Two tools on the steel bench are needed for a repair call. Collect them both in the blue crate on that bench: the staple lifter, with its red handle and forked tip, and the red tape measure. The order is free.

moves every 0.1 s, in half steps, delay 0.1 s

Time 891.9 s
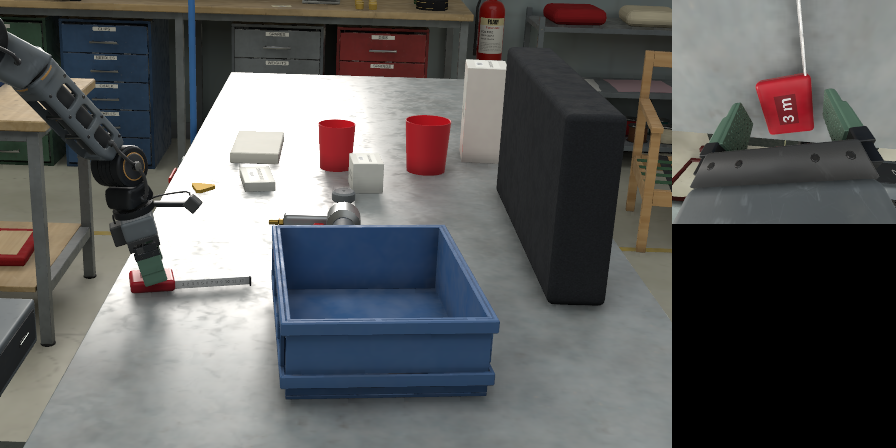C518 R424665674526596507523500403088e366558630

R500516500
hold
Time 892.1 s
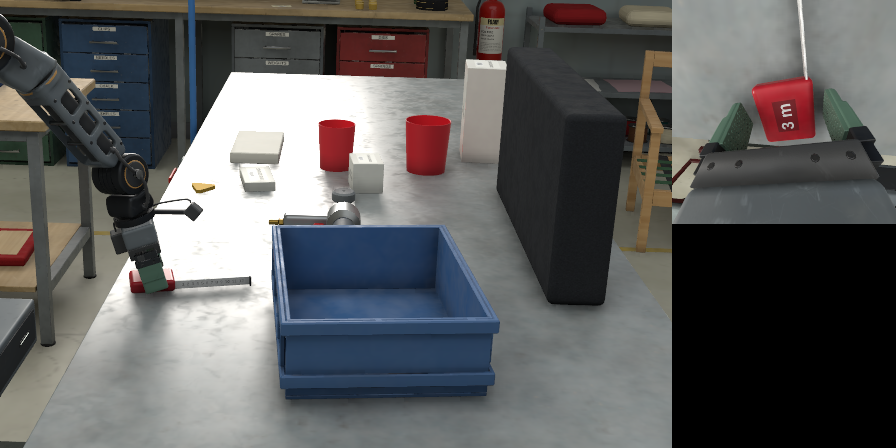C518 R424668674526596507523501403088e368559631

hold
hold
R500502500499500499460
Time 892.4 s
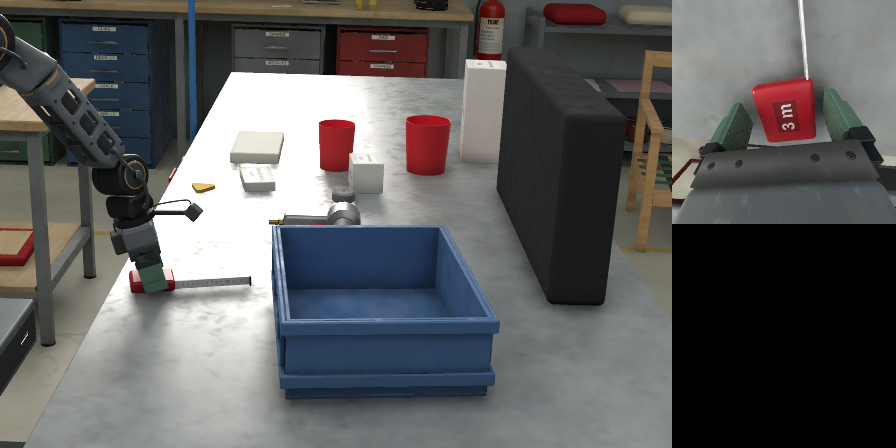C518 R424668674526596507523501403088e368560631

R500502500499500499460
R499502499500500500460
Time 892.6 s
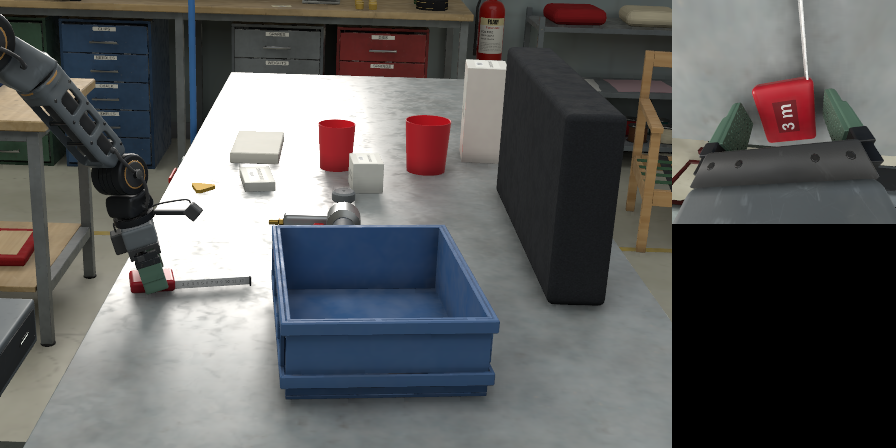C518 R424668674526596506523500403088e368560632

hold
R500502500500502500460
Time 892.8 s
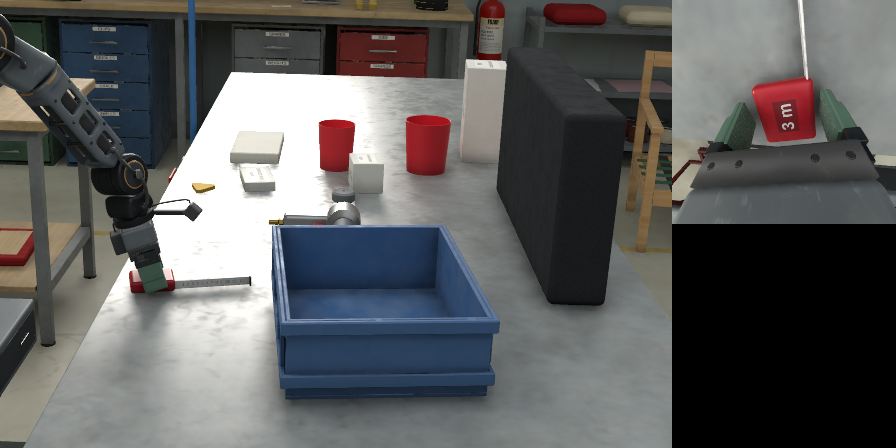C518 R424668674526596506523500403076e368560631

R500504500500500500460
R500504500500500500460
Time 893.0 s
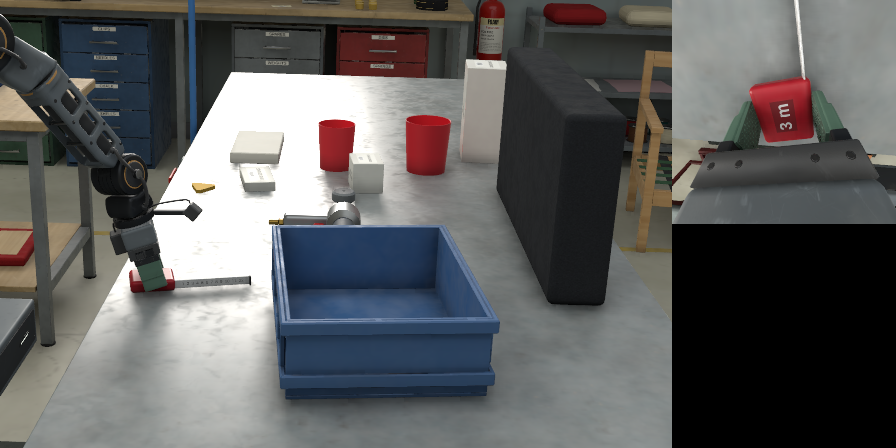C518 R424668674526596506523500403064e368559631

R500504500500500500490
R500492500500500500490
R500474500500500500490
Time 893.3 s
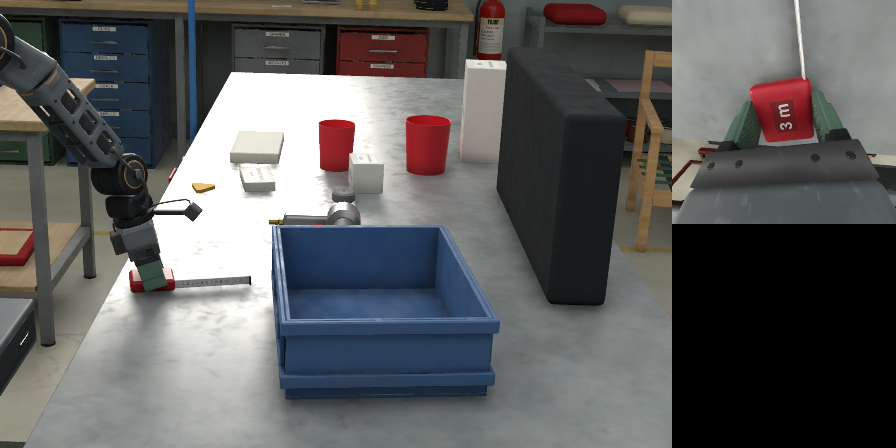C518 R424668674526596506523500403063e368559631

R501448501
R500422500
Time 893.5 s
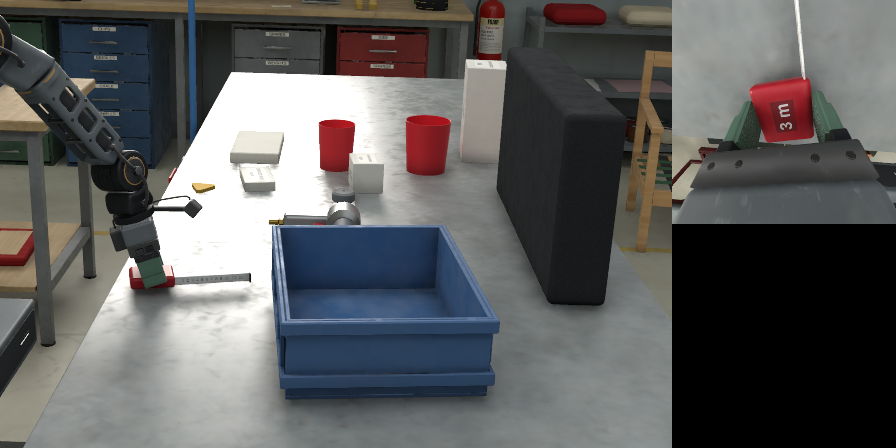C518 R424665674526596506523500403063e366559630

R501408499
R504402499
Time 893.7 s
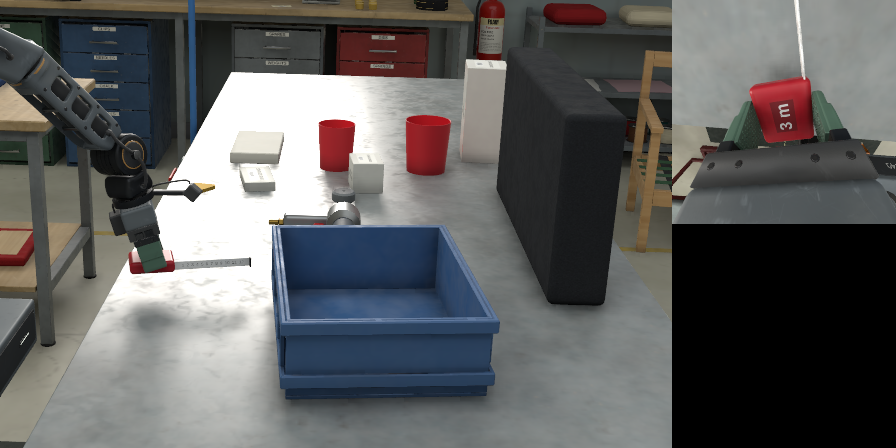C518 R424656674526596506523500403063e362557626

R520406495500504500500
R541418485500510500500
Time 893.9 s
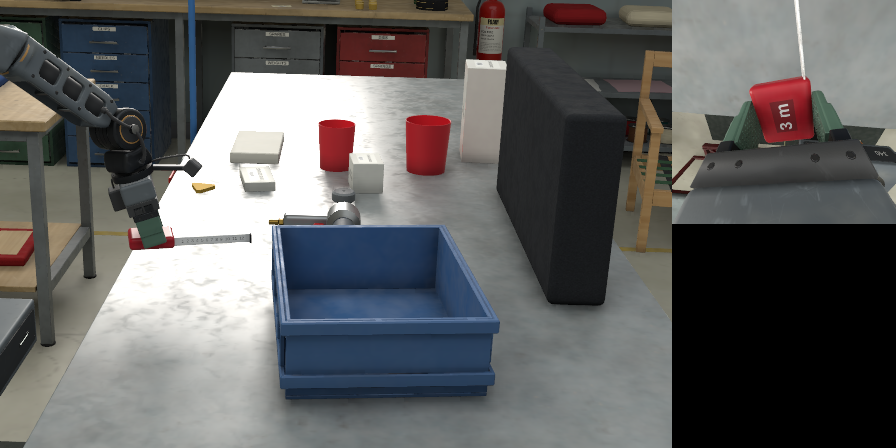C518 R424645674526596506523500403063e357555622

R565440478500516500500
R585466470500520500500
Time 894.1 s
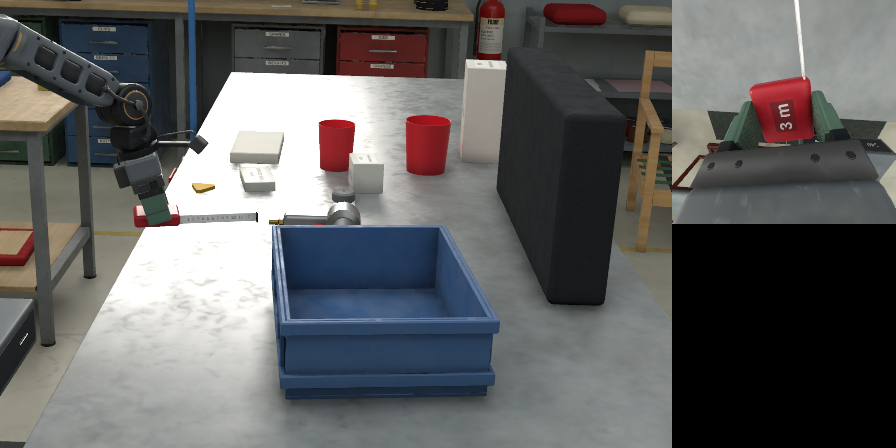C518 R428636672526596506520500402063e356555620

R595488466500524500500
R599498465499524499500
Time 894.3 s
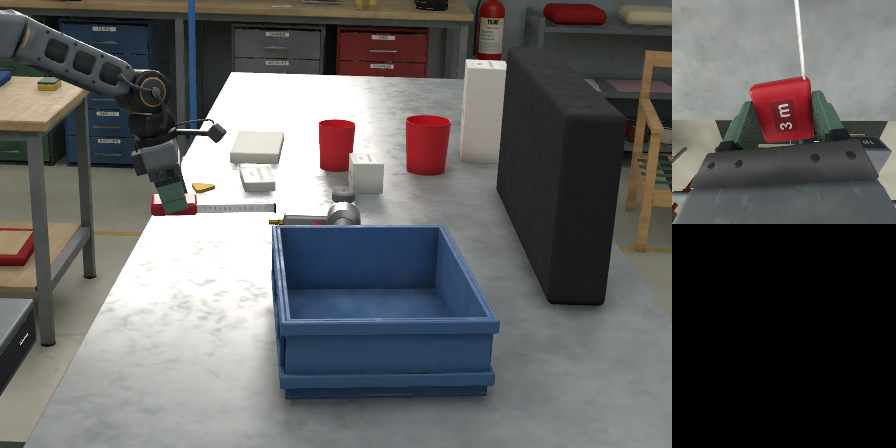C518 R438631669526596504512500401063e360555621

R599502465499524499500
R599504465499524499500
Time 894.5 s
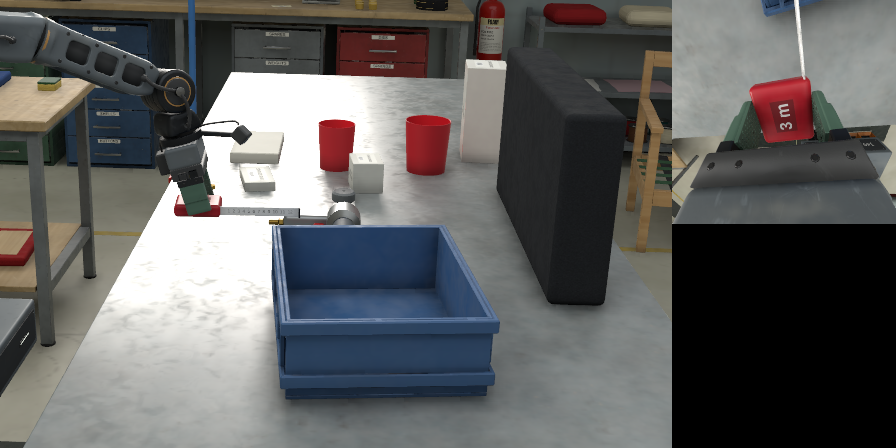C518 R448630665526596501503500400063e366557624

R598504463500522497500
R598502463500522497500
